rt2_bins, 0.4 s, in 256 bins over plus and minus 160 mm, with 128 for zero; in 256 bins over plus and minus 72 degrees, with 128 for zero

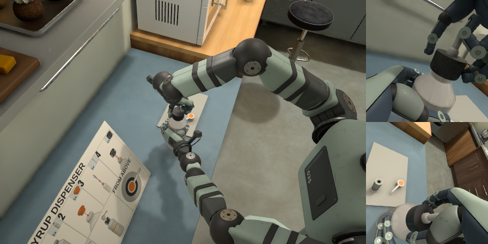R 508 -309 199, 12 10 -99, -79 -60 -16, 51, tips 12 6 104, 20 70 105, 5 70 105, -8 35 48. L 508 -308 129, -16 -93 -34, -99 17 0, 65, tips 13 -1 105, 17 -79 105, 3 -79 105, -11 -79 102. Base. Camera 462 347 989, 2 -62 -79, -99 -12 7

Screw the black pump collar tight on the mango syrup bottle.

0 129 127 128 129 128 214 81 128 129 128 128 128 128 129 128 128 128 127 131 128 128 128 128 128 128 96 128 128 128 128 128 128 128 128 128 128 128 128 128 128 128
